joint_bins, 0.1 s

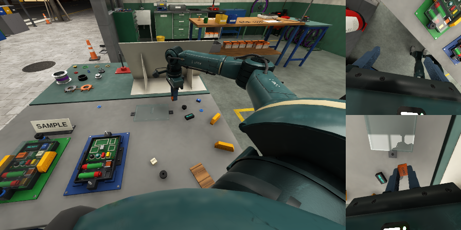R joints 81 55 -82 76 -95 89 -53, 532 -383 81, 0 0 -100, 96 -28 0, 21. L joints -24 119 26 97 116 -86 19, 421 416 237, 0 0 -100, 0 -100 0, 110. Torso joints 396. Base. Head -37 44. Camera 95 -49 478, 58 -43 -69, -60 -80 0

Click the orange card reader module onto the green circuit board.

128 121 128 136 127 130 147 0 128 128 128 128 128 128 128 255 128 128 128 128 128 128
